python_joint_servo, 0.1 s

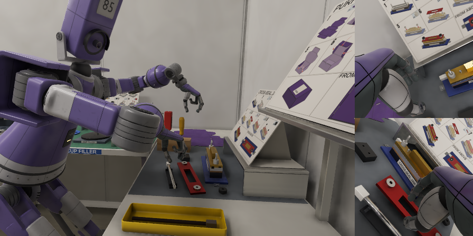R joints 105 20 -96 124 27 -82 78, 434 78 84, 17 0 -99, 86 49 15, 30, tips 15 25 124, 24 69 125, 6 69 125, -10 40 66. L joints 125 79 -80 115 72 -79 47, 501 352 252, 0 0 -100, -98 -18 0, 40, tips 15 -19 125, 24 -74 125, 6 -75 125, -10 -40 66. Torso joints 395. Base. Camera 488 -745 382, -6 99 -16, 100 6 2
right.servo_j([1.826, 0.348, -1.675, 2.162, 0.477, -1.437, 1.359])
right.gripper.move(0.030)
right.move_thumb(0.015, 0.025, 0.124)
right.move_index(0.024, 0.069, 0.125)
right.move_middle(0.006, 0.069, 0.125)
right.move_ring(-0.010, 0.040, 0.066)
left.servo_j([2.186, 1.385, -1.389, 2.013, 1.250, -1.374, 0.812])
left.gripper.move(0.040)
left.move_thumb(0.015, -0.019, 0.125)
left.move_index(0.024, -0.074, 0.125)
left.move_middle(0.006, -0.075, 0.125)
left.move_ring(-0.010, -0.040, 0.066)
torso.move(0.395)
base.move(0.000, 0.000, 0.000)

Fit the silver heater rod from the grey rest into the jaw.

right.servo_j([1.774, 0.101, -1.702, 2.053, 0.404, -1.695, 1.514])
right.gripper.move(0.029)
left.servo_j([2.188, 1.385, -1.387, 2.013, 1.252, -1.375, 0.810])
left.move_index(0.023, -0.073, 0.125)
left.move_middle(0.006, -0.074, 0.125)
left.move_ring(-0.010, -0.040, 0.067)
